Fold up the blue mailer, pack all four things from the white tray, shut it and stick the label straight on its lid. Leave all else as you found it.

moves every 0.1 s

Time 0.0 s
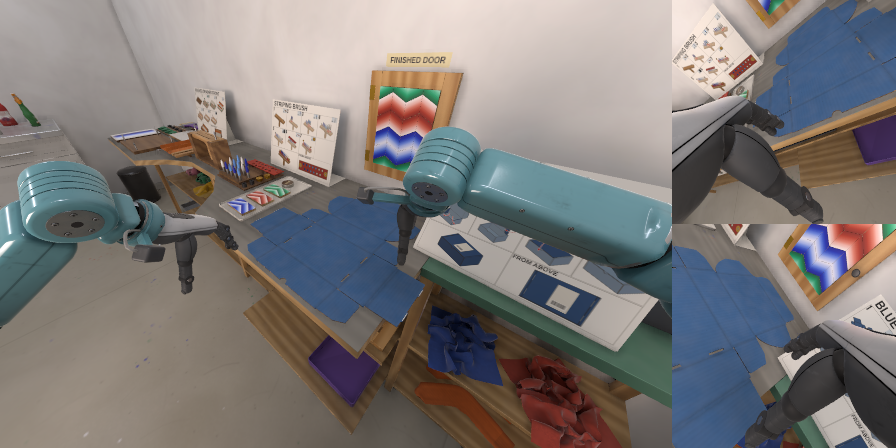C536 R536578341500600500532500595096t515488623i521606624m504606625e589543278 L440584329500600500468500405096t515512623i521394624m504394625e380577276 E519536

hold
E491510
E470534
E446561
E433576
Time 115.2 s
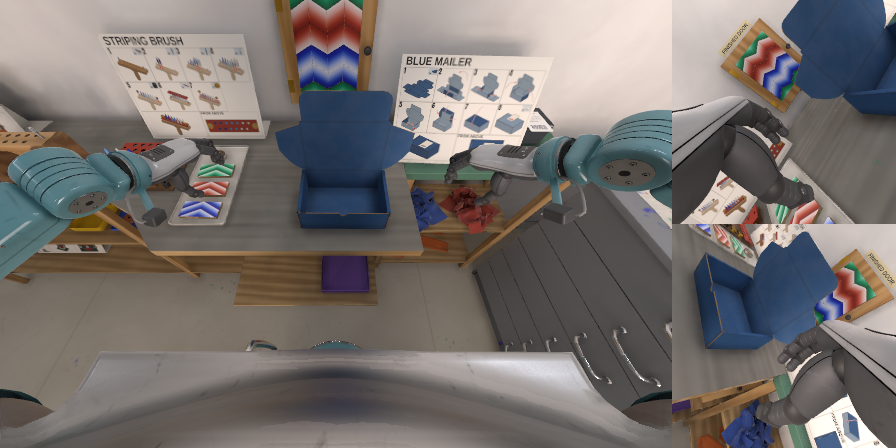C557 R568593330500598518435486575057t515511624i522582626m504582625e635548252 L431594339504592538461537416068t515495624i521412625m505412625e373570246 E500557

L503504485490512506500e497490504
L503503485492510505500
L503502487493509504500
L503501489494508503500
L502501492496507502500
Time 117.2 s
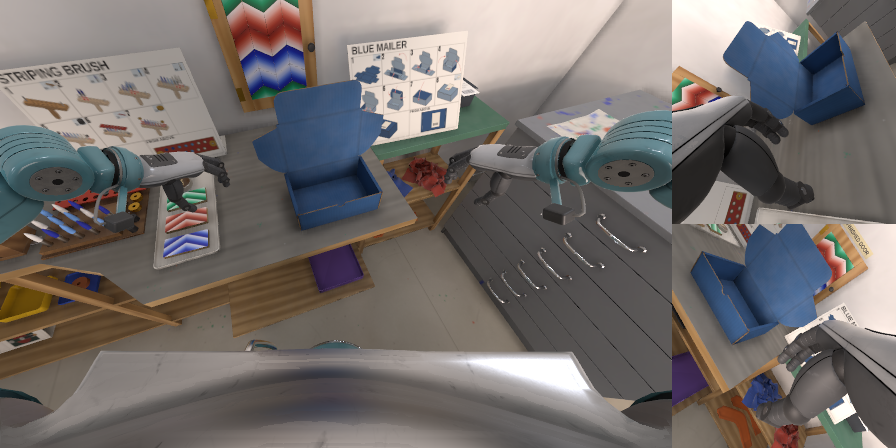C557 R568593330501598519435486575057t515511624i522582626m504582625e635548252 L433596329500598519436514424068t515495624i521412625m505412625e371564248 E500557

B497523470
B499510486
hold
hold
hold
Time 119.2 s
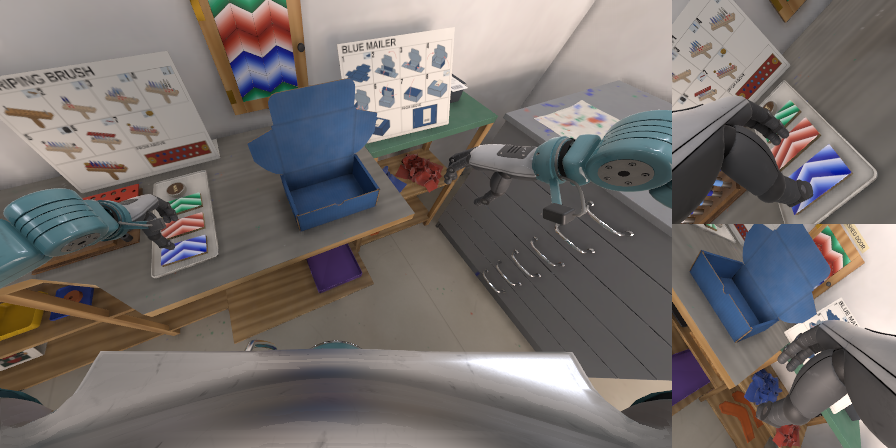C557 R568593330500598518435486575057t515511624i522582626m504582625e635548252 L405617317500600500535500406063t515492624i521414625m505414625e369562236 E500557

L487519498
hold
hold
hold
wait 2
L500513500
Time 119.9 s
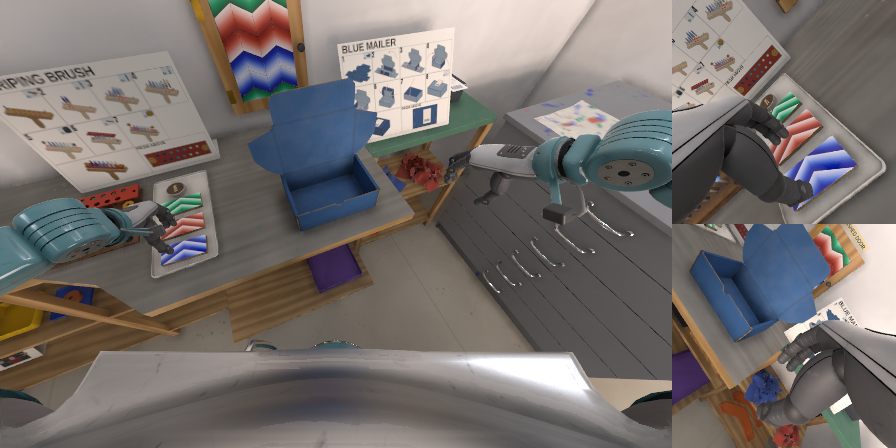C557 R568593330500598518435486575057t515511624i522582626m504582625e635548252 L403620316500600500535500406063t515492624i521414625m505414625e369562234 E500557

L501525500500499500500
L501526500
L500522500
L500517500
L500513500
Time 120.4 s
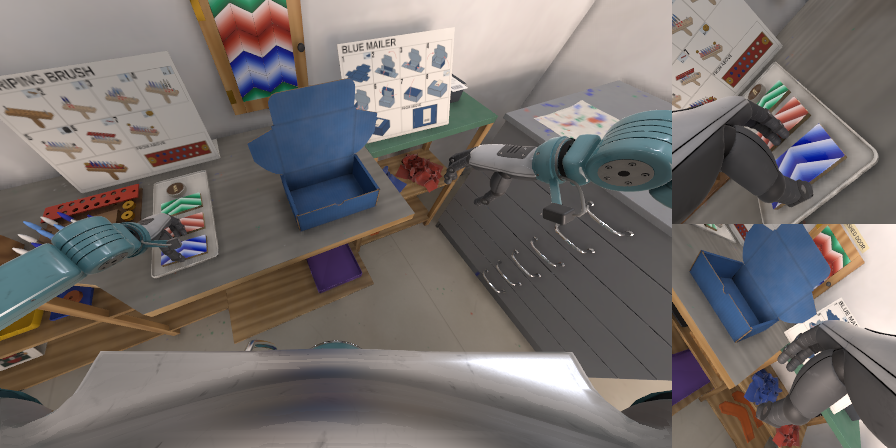C557 R568593330500598518435486575057t515511624i522582626m504582625e635548252 L403631316500600500536500407063t515492624i521414625m505414625e372571232 E500557

L500511500
L500510500
L500506500
L500502500
hold
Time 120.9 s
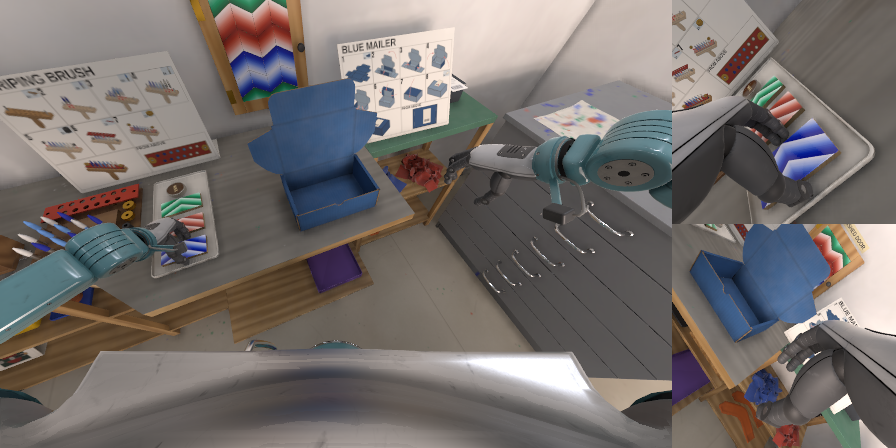C557 R568593330500598518435486575057t515511624i522582626m504582625e635548252 L403635316500600500536500407063t515492624i521414625m505414625e373574232 E500557

Lm499500500
Lt500496500i500502500m499503500
Lt500494500i500508500m500508500
Li500511500m500511500
Lt500495500i500505500m500505500
Lt500501500i500505500m500499500
Lt500497500i500502500m500501500
Lt500491499i500506499m500504499
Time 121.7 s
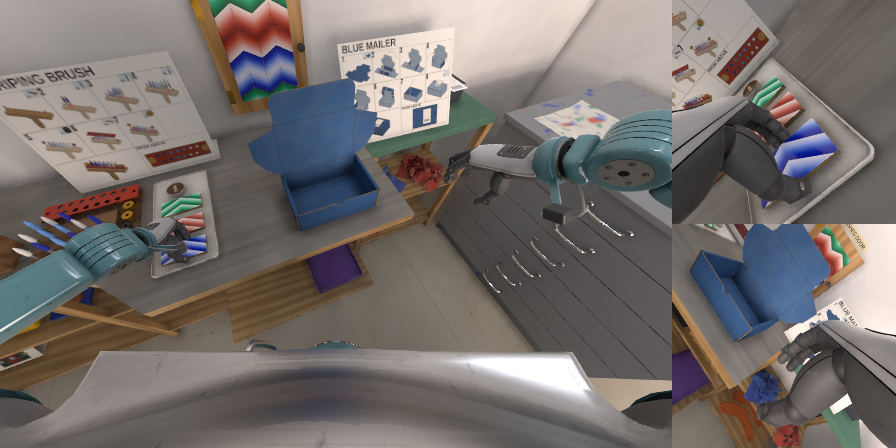C557 R568593330500598518435486575057t515511624i522582626m504582625e635548252 L403635317500600500536500407052t515488624i521420626m504420625e373574232 E500557

Lt501484499i500510499m500507499
Lt501484498i500511498
L500501499t501484498i500512498m500507499
Lm500508499
hold
L500501499
hold
L501500499
L501494499
L501484499
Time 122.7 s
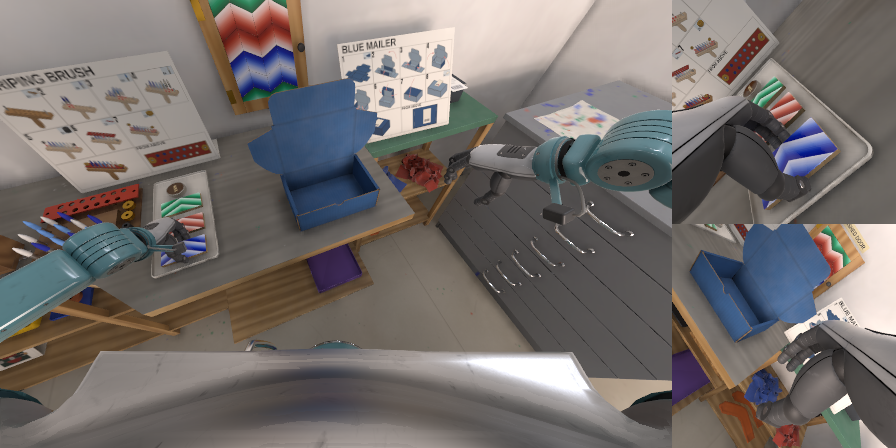C557 R568593330500598518435486575057t515511624i522582626m504582625e635548252 L403633316500600500536500407050t515487624i521422625m504422625e373573232 E500557

L506466500
L515452500e492480512
L523450503
L528457507
L536473513500499500500
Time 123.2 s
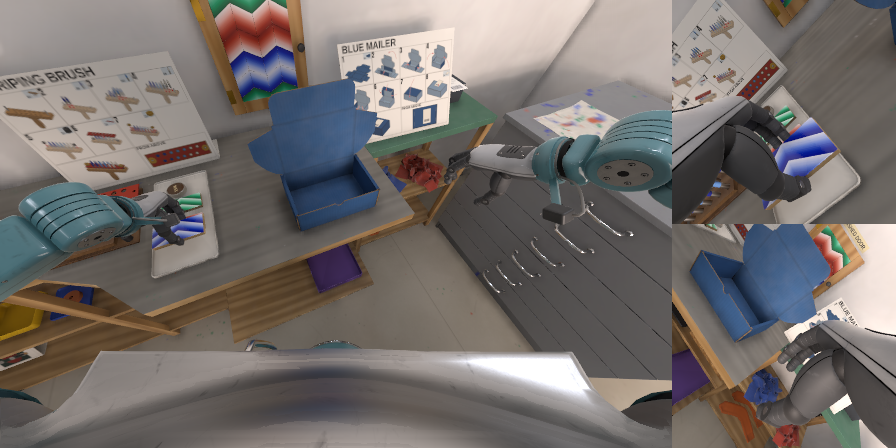C557 R568593330501598518435486575057t515511624i522582626m504582625e635548252 L414611318500600500537500407050t515487624i521422625m504422626e372570239 E500557

L544487519
L552494525
L556496527
L558498527
L557498527
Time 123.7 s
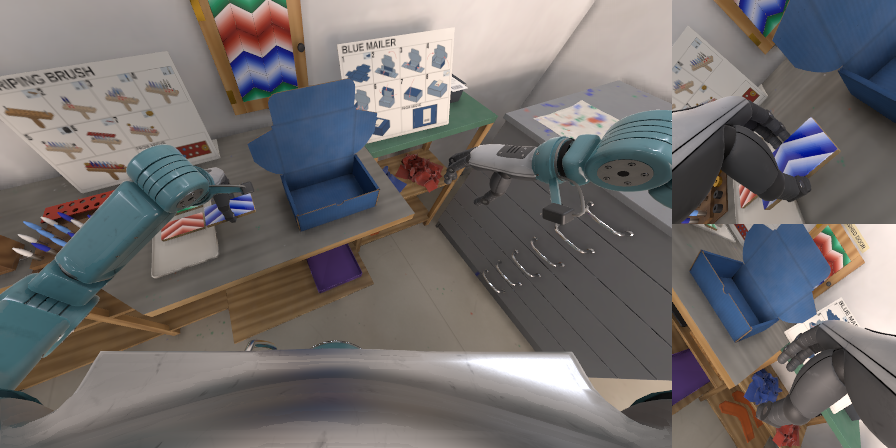C557 R568593330501598518436486575057t515511624i522582626m504582625e635548252 L439609330500600500537500407050t515487624i521422625m504422626e395590267 E500557

L557498527500499500500
L557499527e551501539
L557499527
L556499527
L551502527501499499500
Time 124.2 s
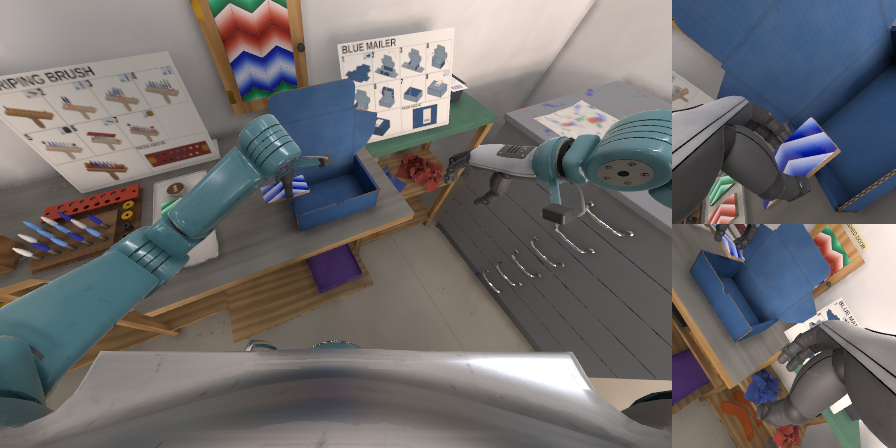C557 R568593330501598518436486575057t515511624i522582626m504582625e635548252 L473608346499600499538500408050t515487624i521422625m504422626e423591287 E500557

L545507527e536486521
L538513526e528484517
L531516525
L519513517
L507506507
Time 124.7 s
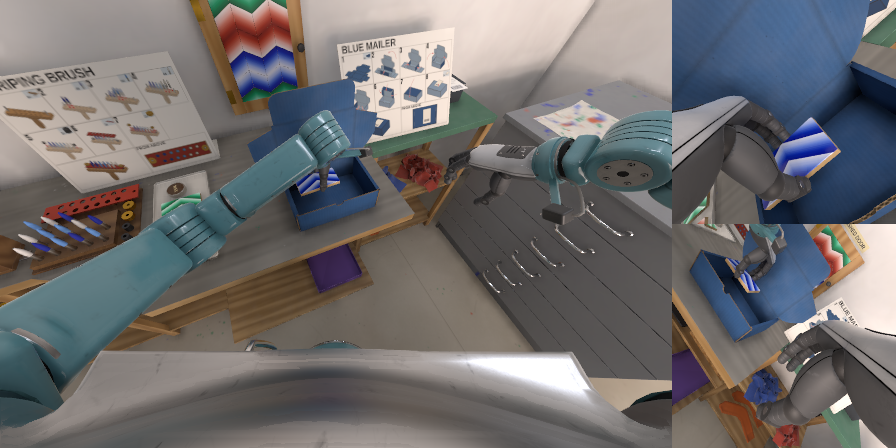C557 R568593330500598518436486575057t515511624i522582626m504582625e634548252 L489614358499600500539500408050t515487624i521422625m504422626e440585295 E500557

hold
hold
hold
hold
L500517500
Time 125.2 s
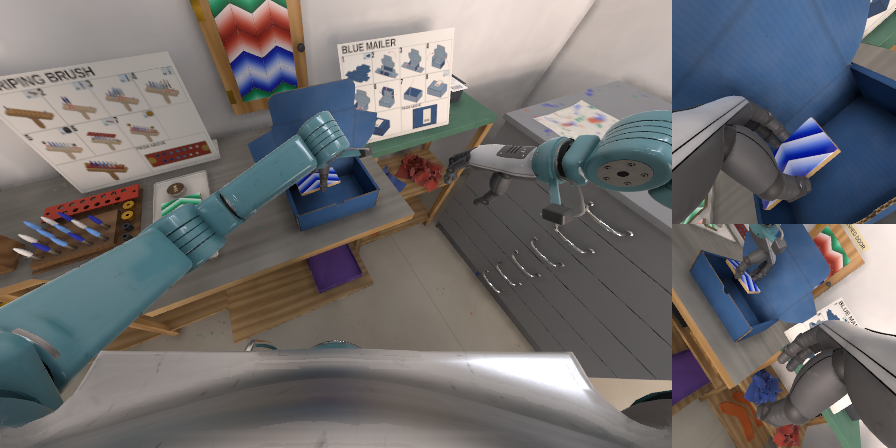C557 R568593330500598518435486575057t515511624i522582626m504582625e635548252 L489614358500600500539500408050t515487624i521422625m504422626e440585295 E500557

L500532499
L499538499
L499535500
L500527500
L500518499
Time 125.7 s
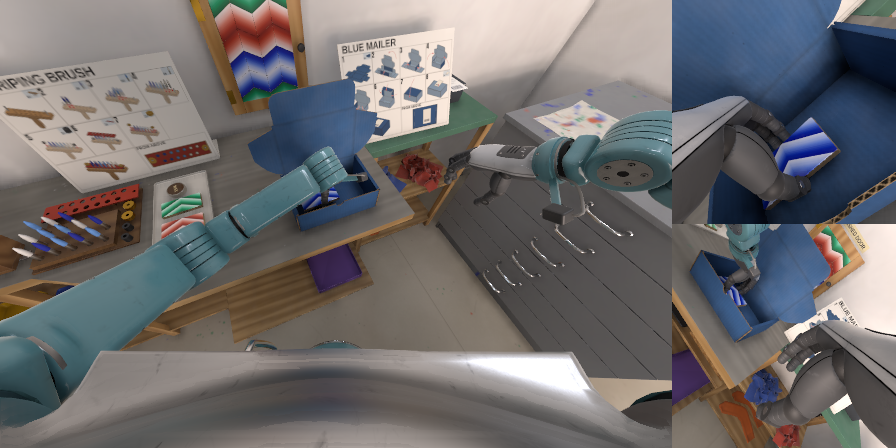C557 R568593330500598518435486575057t515511624i522582626m504582625e635548252 L489632358500600500539500408050t515487624i521422625m504422626e440591290 E500557

L500513500
L500512500t500483498i499510499m501507498
L500507500
L500502500
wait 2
Lt500491499i500505499m500503499
Lt501500500i500501500m500501500
Lt500501500i500499500m500499500
Lt500501500i500498500m500498500
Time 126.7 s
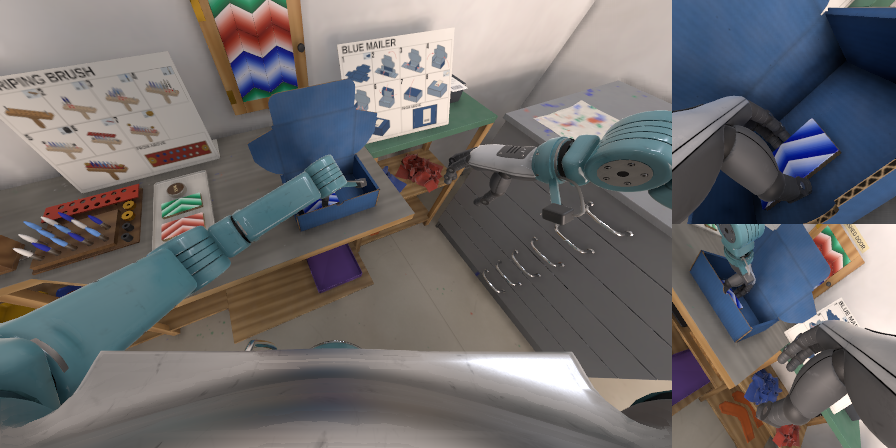C557 R568593330500598518435486575057t515511624i522582626m504582625e635548252 L489636358500600500539500408052t515488624i521422625m504422625e441592289 E500557

Lt500501500i500497500m500497500
Lt500502500i500497500m500497500
Lt500507500i500492500m500491500
Lt500506500m500491500
Lt500503500i500495500m500491500
Li500499500
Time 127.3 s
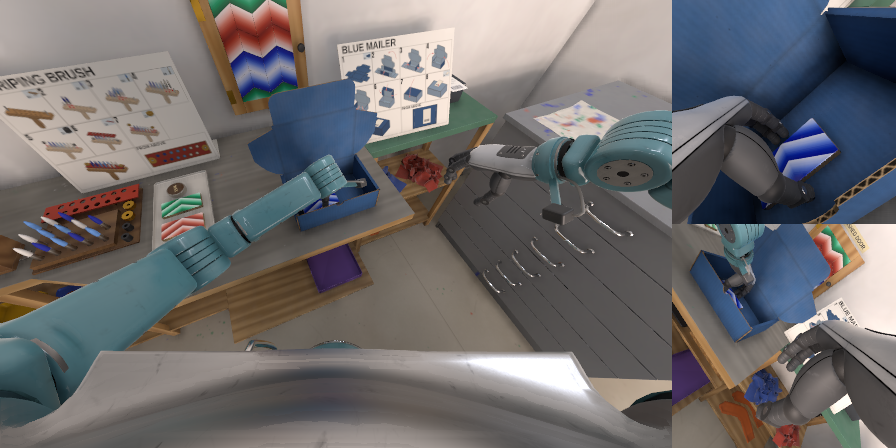C557 R568593330500598518435486575057t515511624i522582626m504582625e635548252 L489636358500600500539500408068t515495624i521412625m504411625e441592289 E500557

hold
hold
L500499500m499500500
hold
L500495500m500502500e498496504
L500487500m500503500
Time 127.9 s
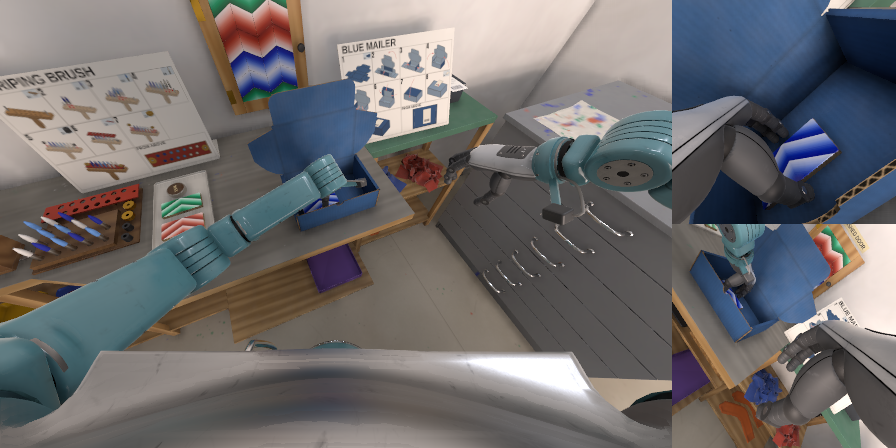C557 R568593330500598518435486575057t515511624i522582626m504582625e635548252 L489635358500600500539500408069t515494624i521412625m504409625e440592289 E500557

L499473498
L498457493
L498447490
L497444489e496483514
L485456485499502500500e478482512
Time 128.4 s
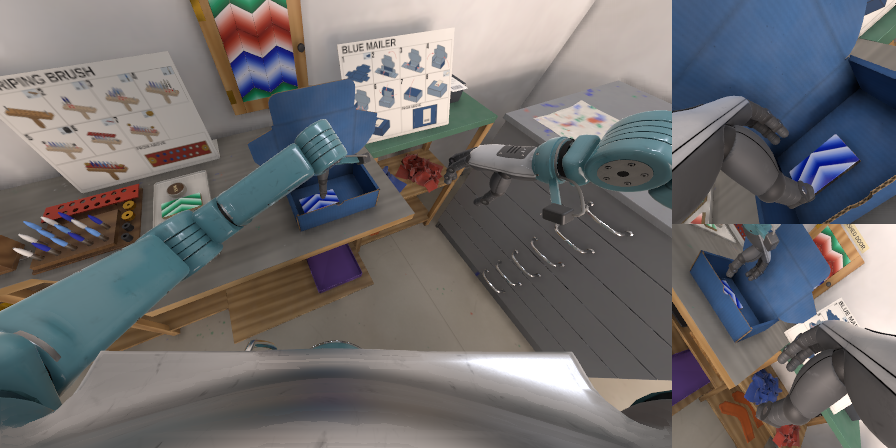C557 R568593330500598518435486575057t515511624i522582626m504582625e635548252 L488612354500600501539501408067t515494624i521413625m504412625e438586294 E500557

L463479478499506501500e454493498
L446495474499509501500e439504483
L441501472499510500500e436506473
L442501472499510500500e436501466
L443501472499510500500e436494461
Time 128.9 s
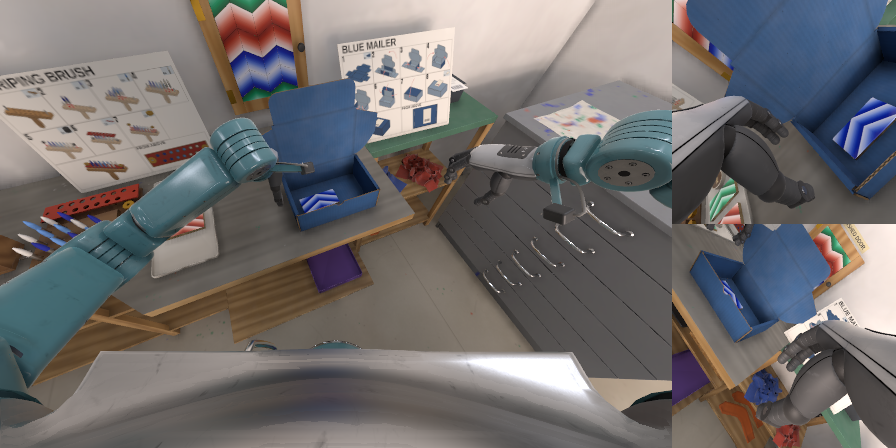C557 R568593330500598518435486575057t515511624i522582626m504582625e635548252 L466606342500600501526501403067t515494624i521413625m504412625e408585285 E500557

L442501475499508500500
L441502480
L440503488500499500500
L439503497500494500500
L438503503499490500500
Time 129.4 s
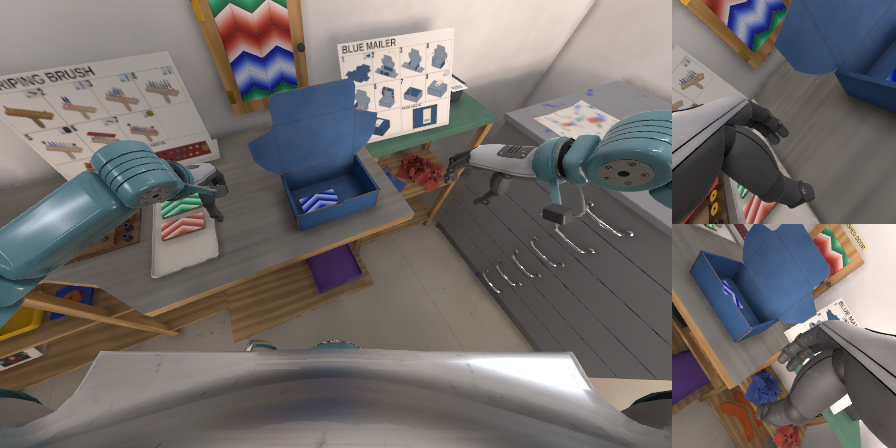C557 R568593330500598518435486575057t515511624i522582626m504582625e635548252 L431607332500600501521501402067t515494624i521413625m504412625e380576262 E500557

L437504507499488501500
L440507507500488501500
L446512505500490500500
L455519503500493500500
L466528501
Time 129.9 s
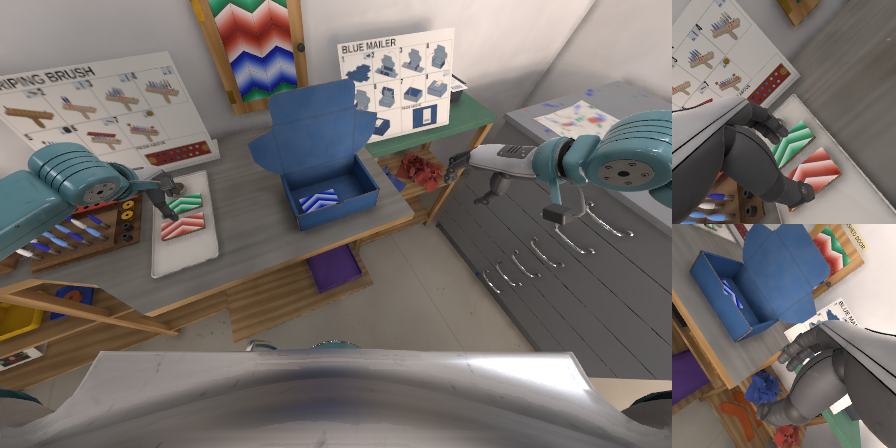C557 R568593330500598518435486575057t515511624i522582626m504582625e635548252 L401613335500600499539499408067t515494624i521413625m504412625e371565249 E500557

L479526499
L491514499
L498503500
hold
hold
hold
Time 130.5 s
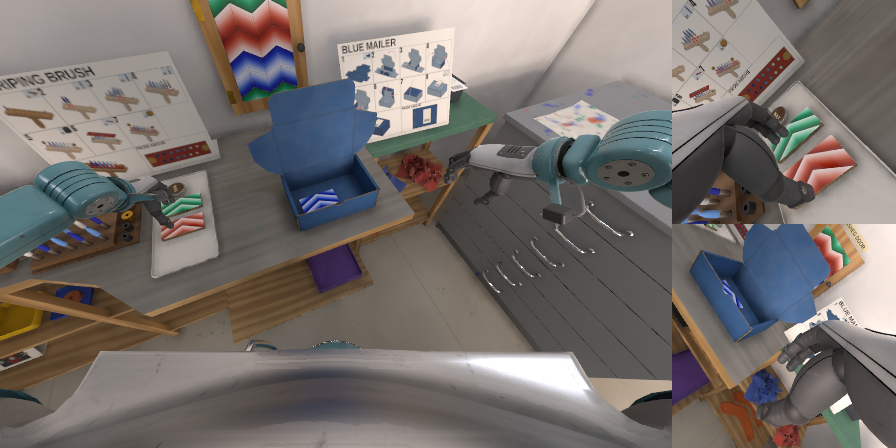C557 R568593330500598518435486575057t515511624i522582626m504582625e635548252 L395620334500600500539500408067t515494624i521413625m504412625e370564247 E500557

L500512499500499500500i500499500
L500524499
L501527499
L500522499
L500517499
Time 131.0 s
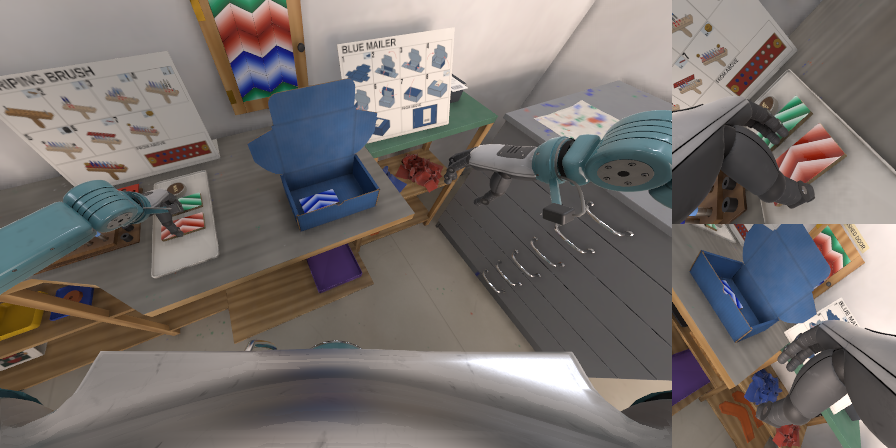C557 R568593330500598518435486575057t515511624i522582626m504582625e635548252 L395630334500600500540500408068t515494624i521412625m504412625e372569246 E500557

L500513500
L501512500
L500511500
hold
L500502500
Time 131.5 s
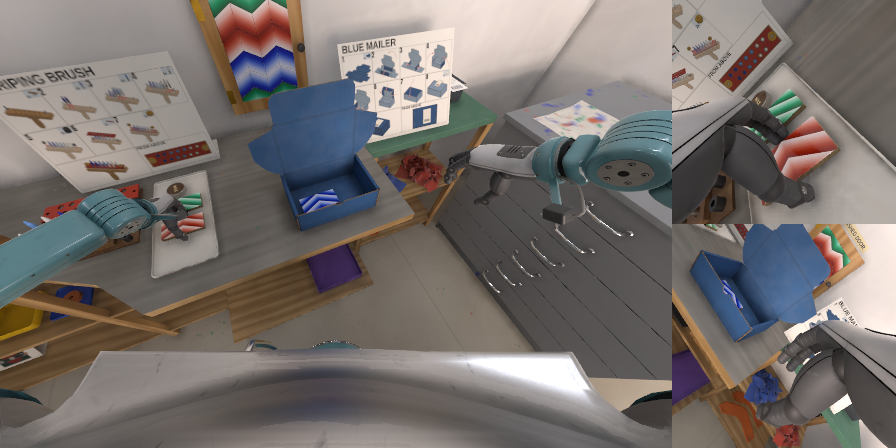C557 R568593330500598518435486575057t515511624i522582626m504582625e635548252 L395635334500600500540500408068t515494624i521412625m504412625e374572246 E500557

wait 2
Lt500494500i500506500m500505500
Lt500489500i500511500m500511500
Lt500488500i500512500m500512500
Lt500497500i500502500m501500500
Lt500492500i500504500m501500500
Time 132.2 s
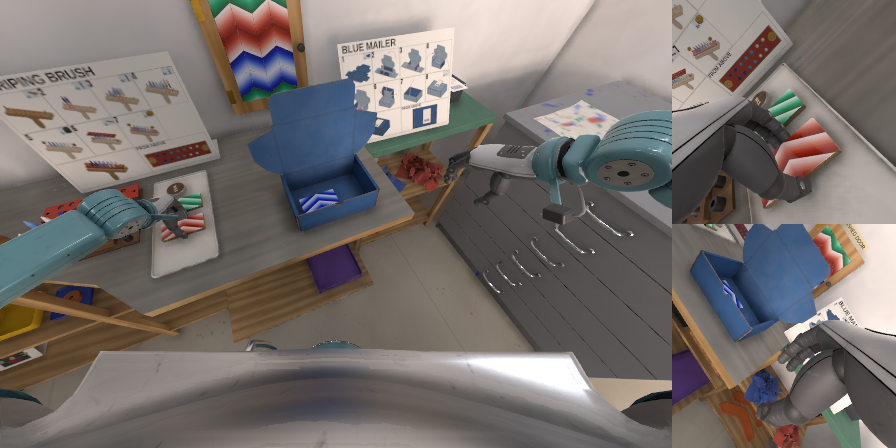C557 R568593330500598518435486575057t515511624i522582626m504582625e635548252 L395635334500600500540500408053t515488625i521420625m504421625e373572246 E500557

Lt501486498i500507499m500502499
Lt501484498i500509499m500504499
Lt501484497i500512498m500506499
hold
Lm500507500
Lt500484498
hold
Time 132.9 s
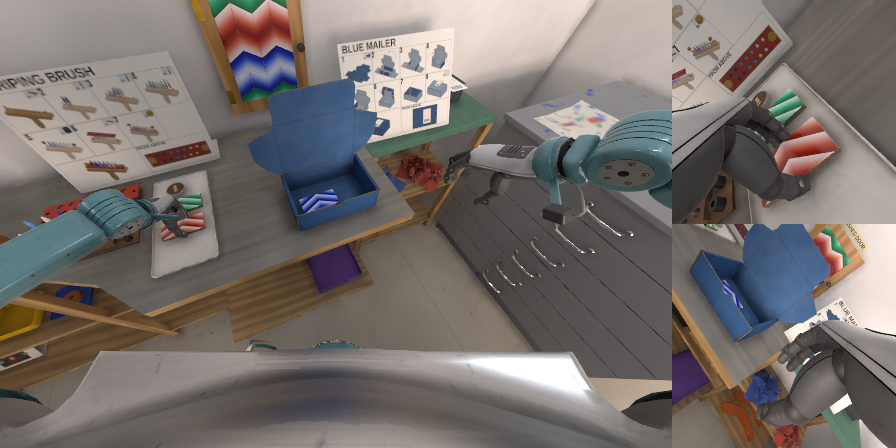C557 R568593330500598518435486575057t515511624i522582626m504582625e635548252 L395635334500600500540500408050t515486624i521421625m504420625e373572246 E500557

L500498500
L500490500
L504474500
L511455500
L521447499
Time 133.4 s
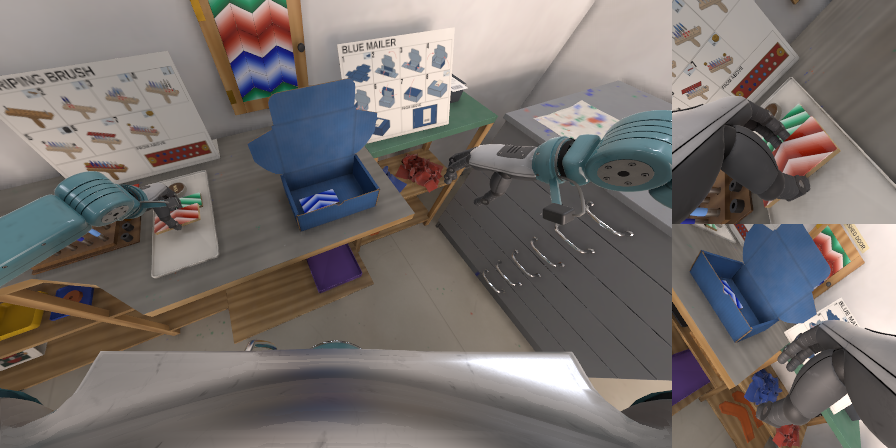C557 R568593330500598518435486575057t515511624i522582626m504582625e635548252 L398622334500600500540500408050t515486624i521421625m504420626e372568247 E500557

L529452498500503500500
L540465497500506500500
L552481496500510500500
L561492495499512500500
L564496496499513500500
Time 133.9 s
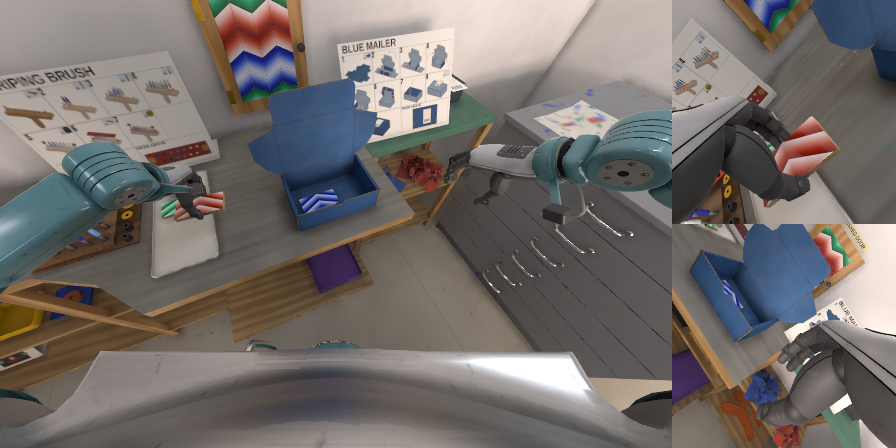C557 R568593330501598518435486575057t515511624i522582626m504582625e635548252 L424609332500600500525500403050t515486624i521421625m504420626e377573256 E500557

L564498499500511500500
L563499505500506500500e539525539
L562499513500500499500e549521545
L560499521500494499500e558517546
L559499526500490500500t502483498m500506498e564511544
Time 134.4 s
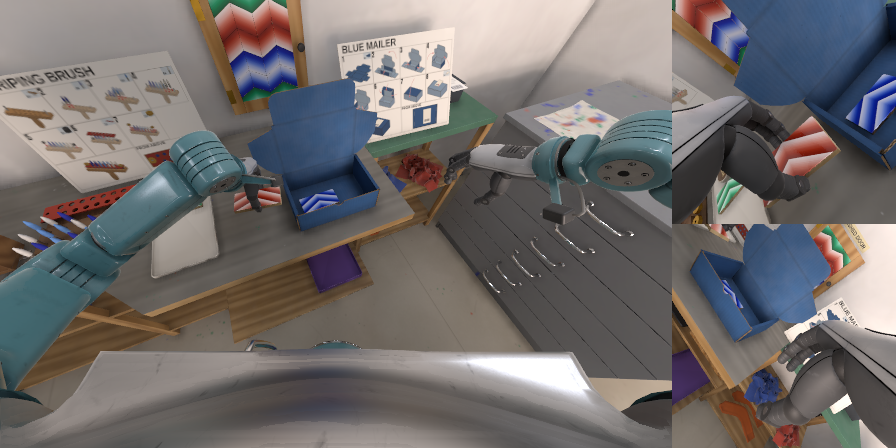C557 R568593330501598518436486575057t515511624i522582626m504582625e635548252 L458608338500600500524500403050t515486624i521421625m504420626e401586278 E500557

L559499529500488500500e567504539
L556501529500489500500e563498532
L550505528501491500500
L542510527501494500500
L535516527
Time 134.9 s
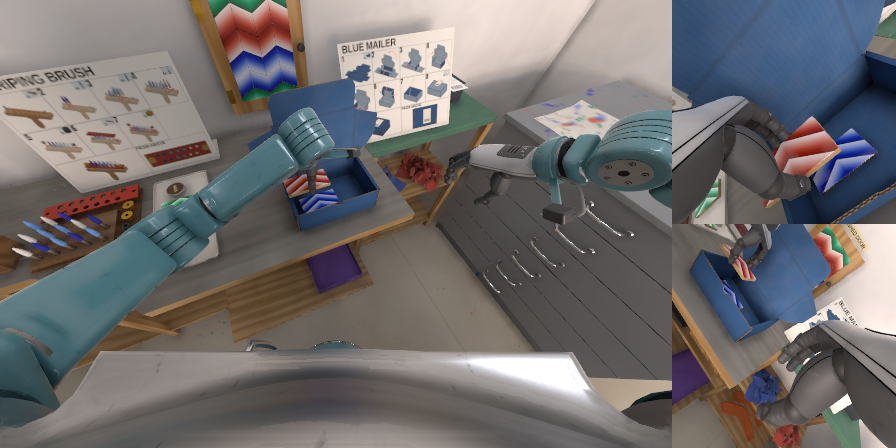C557 R568593330501598518436486575057t515511624i522582626m504582625e635548252 L484611354499600499539500408050t516486624i521421625m504421625e433585294 E500557

L524515521501500499500
L511508510
hold
L499501500
hold
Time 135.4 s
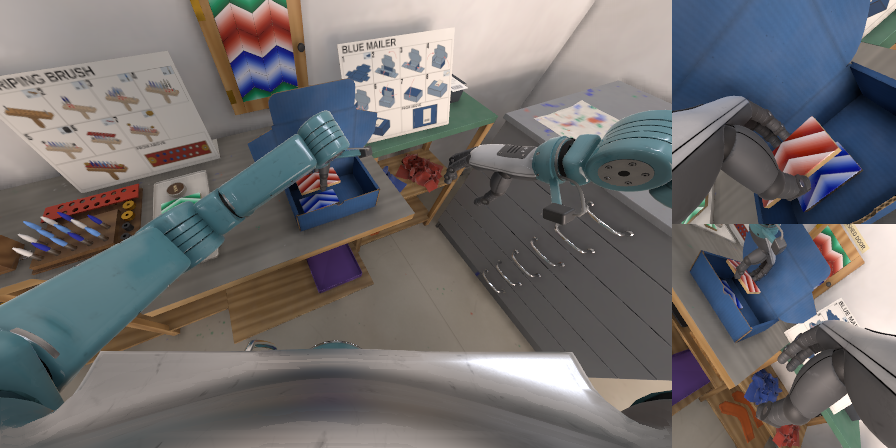C557 R568593330500598518435486575057t515511624i522582626m504582625e635548252 L489614358500600500539500408050t516486624i521421625m504421625e439584295 E500557

hold
L500515500
L500530500
L499534500
L500530500
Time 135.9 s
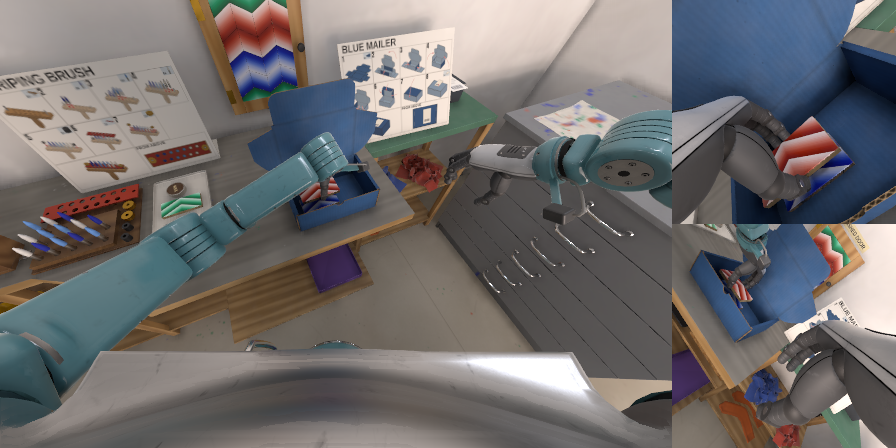C557 R568593330500598518435486575057t515511624i522582626m504582625e635548252 L489624358500600500539500408050t516486624i521421625m504421625e439588293 E500557

L500523500e499504496
L500515500
L499511500
L499511500
L500507500
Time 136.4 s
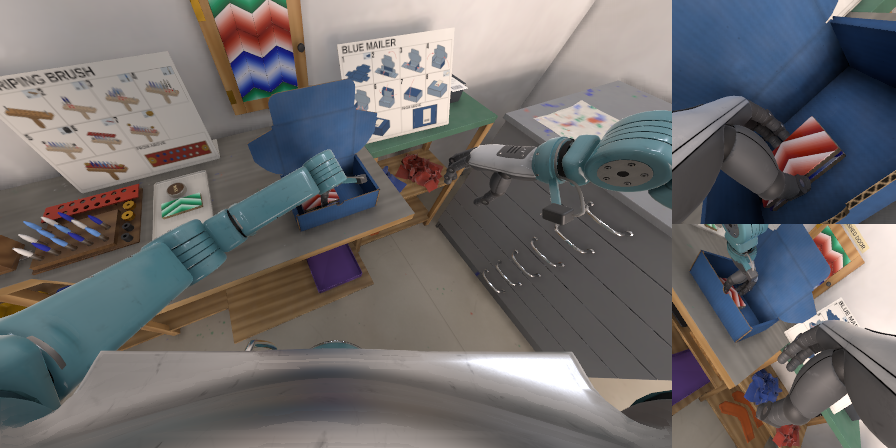C557 R568593330500598518435486575057t515511624i522582626m504582625e635548252 L489633358500600500539500408050t516486624i521421625m504421625e439590291 E500557

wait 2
Lt500487498i499508499m500504499
Lt500496500i500503500m500501500
L500500500t500501500i500499500m500499500
Lt500501500i500499500m500499500
Lt500502500i500498500m500498500
Lt500502500i500498500m500498500
Lt500506500i500494500m500495500
Lt500506500m500495500
Lt500504500m500496500
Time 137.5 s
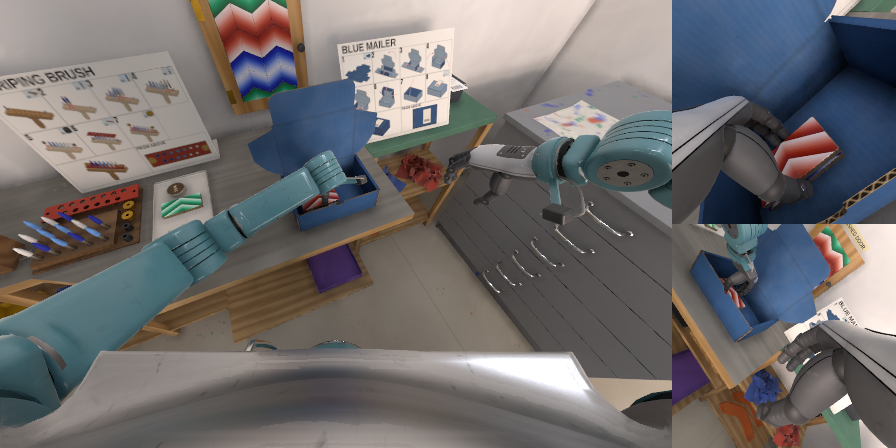C557 R568593330500598518435486575057t515511624i522582626m504582625e635548252 L489633358500600500539500408063t515492625i521414625m504415625e439590291 E500557

hold
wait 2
L500499500
hold
L500498500
L500492500
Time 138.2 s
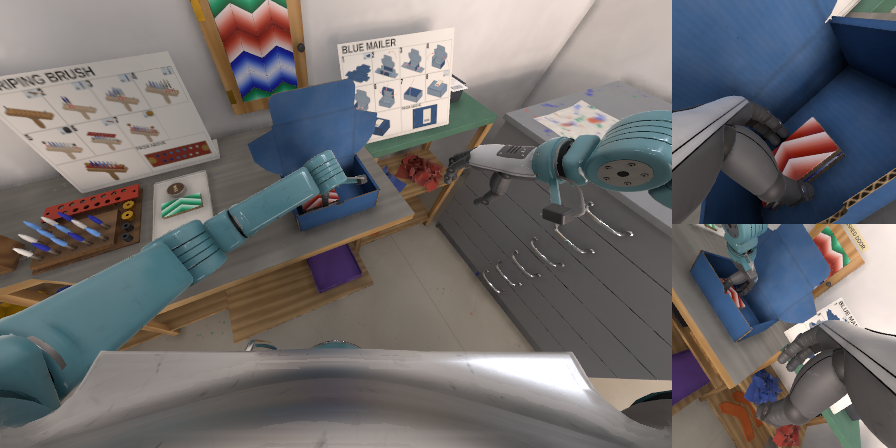C557 R568593330500598518435486575057t515511624i522582626m504582625e635548252 L489633358500600500539500408065t515494625i521413625m504413625e439590291 E500557

L500482500
L499468496
L498457492
L497450489
L493451487e489481513
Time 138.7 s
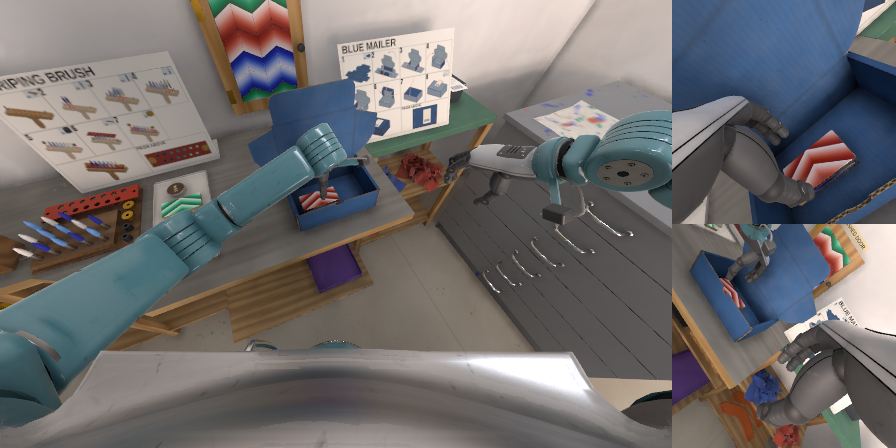C557 R568593330500598518435486575057t515511624i522582626m504582625e635548252 L488615355500600501539500408065t515494625i521413625m504413625e438586294 E500557

L475468482499504501500e465486506
L454489476499508501500e444498490
L443500472499510500500e435506477
L441501471499510500500e435503469
L443501472499510500500e436498464
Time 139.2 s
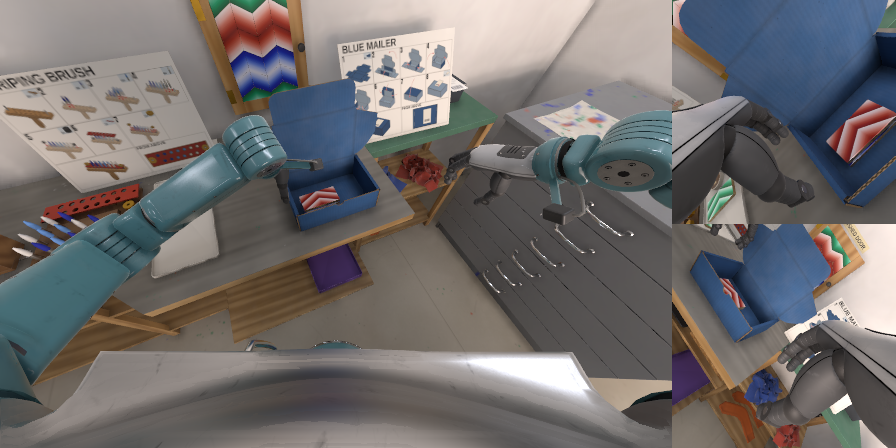C557 R568593330500598518435486575057t515511624i522582626m504582625e635548252 L466606342500600501526501404066t515494625i521413625m504413625e411584287 E500557

L443501474499510500500e437490459
L443502482499511500500
L444501493499511500500
L445502508499512500500e461477464
L446502522500513501500
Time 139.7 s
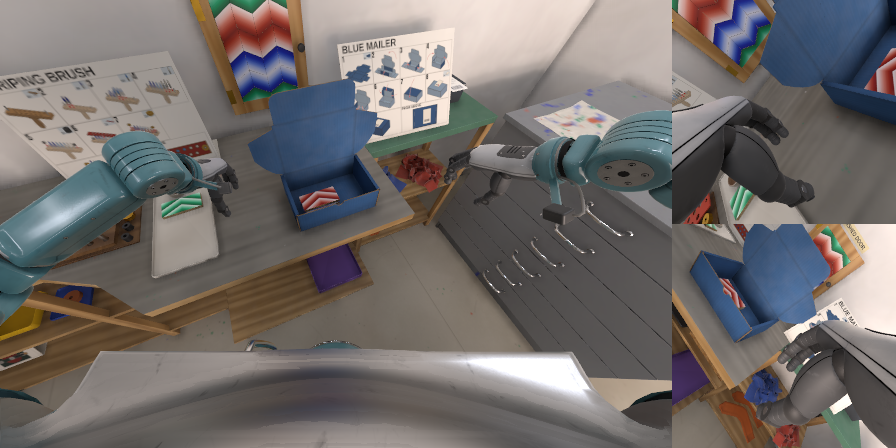C557 R568593330500598518435486575057t515511624i522582626m504582625e635548252 L439607335500600500508500400066t515494625i521413625m504413625e382575265 E500557

L447502531500513500500
L447502534500513500500
L446502534500513500500
L446502534501514500500
L447502535501514500500
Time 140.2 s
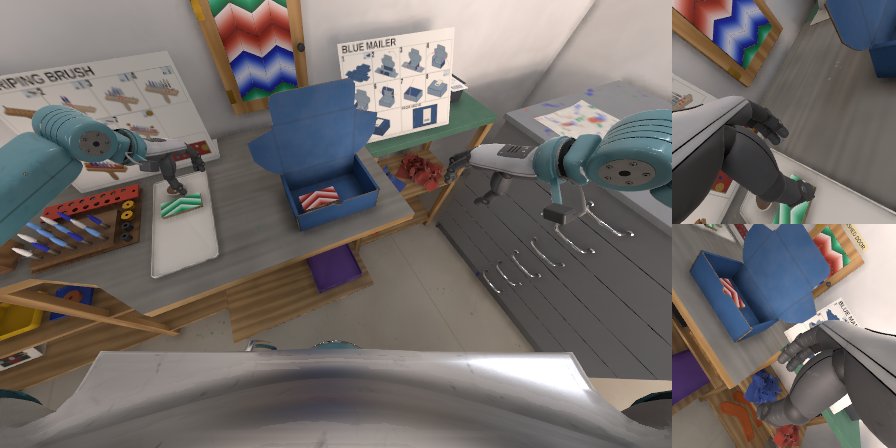C557 R568592330500598518435486575057t515511624i522582626m504582625e635548252 L407608353500600499480499402066t515494625i521413625m504413625e377567262 E500557

L448504534501513501500
L452509529500511501500
L457514523500509501500
L465524512500506501500
L474530503
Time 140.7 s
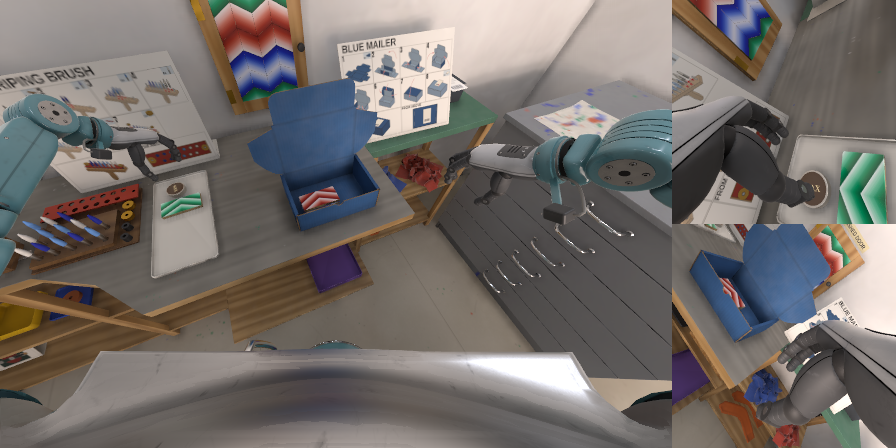C557 R568592330500598518436486575057t515511624i522582626m504582625e635548252 L382614367501600500463500407066t515494625i521413625m504413625e385567276 E500557

L486522499
L495508499
hold
L500500500
hold
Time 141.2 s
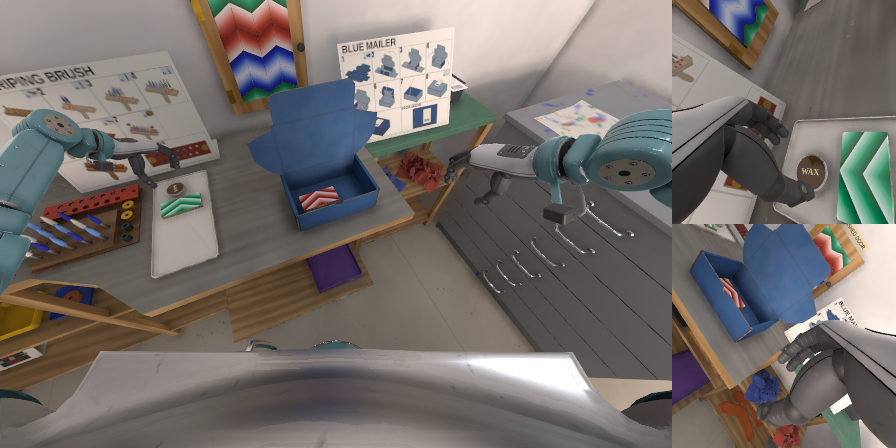C557 R568592330500598518435486575057t515511624i522582626m504582625e635548252 L379620367500600500462500407066t515494625i521413625m504413625e386568277 E500557

hold
L500512500t500499500i500501500m500501500
L500523500
L500525499
L500521499
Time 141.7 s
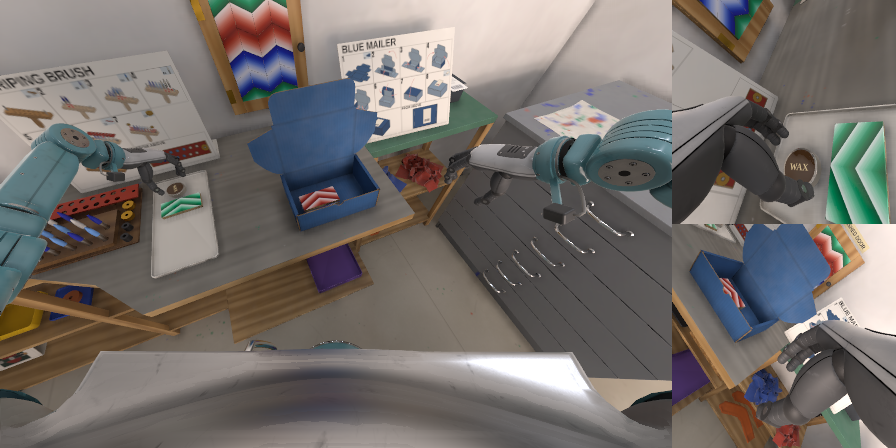C557 R568592330500598518435486575057t515511624i522582626m504582625e635548252 L379627366500600500462500407064t515493624i521414625m504414625e388571278 E500557

L500516500
L501512500
L500511500
L499510500
L500506500
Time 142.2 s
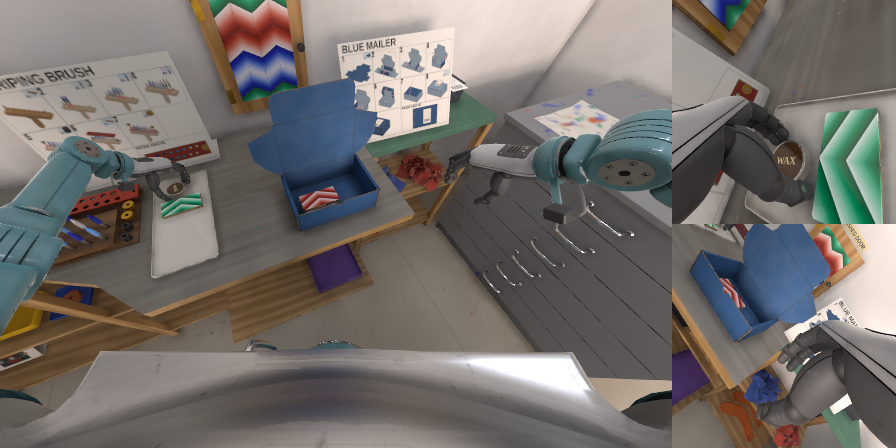C557 R568592330500598518435486575057t515511624i522582626m504582625e635548252 L379634366500600500462500407064t515493624i521414625m504414625e391573280 E500557

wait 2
L500500500
Lt500498500i500504500m500503500
Lt500492500i500509500m500508500
Lt500489500i500511500m500511500
Lt500496500i500502500m500501500
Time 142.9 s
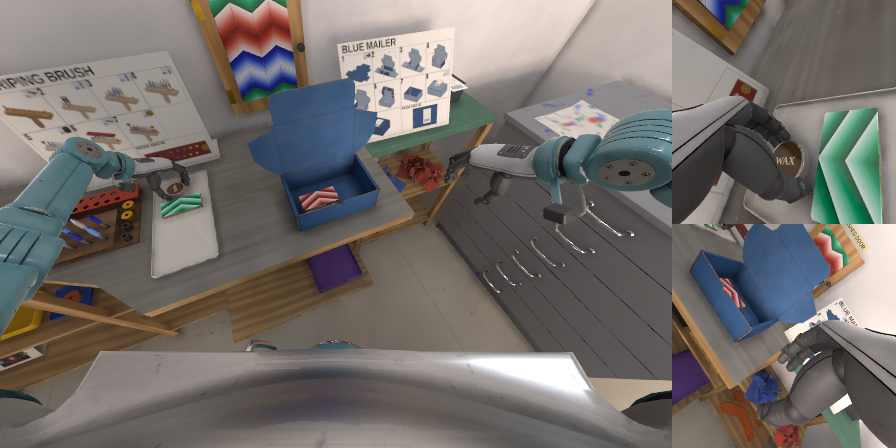C557 R568592330500598518435486575057t515511624i522582626m504582625e635548252 L379635366500600500462500407050t516487625i521422625m504421625e391573280 E500557

Li500501500m500501500
Li500501500m500501500
Lt500493499i500506500m500504500
Lt500487498i500509499m500505499
Lt501484498i500509499m500506499
hold
Lt501484498i500510499m500508499
L499500499i500510498
